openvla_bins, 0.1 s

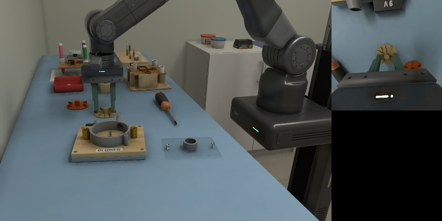R -176 -16 872, -3 92 38, -99 2 -12, 35. Base. Camera 1172, 3 -92 -38

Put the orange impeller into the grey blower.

127 120 126 128 128 128 81 128 128 128
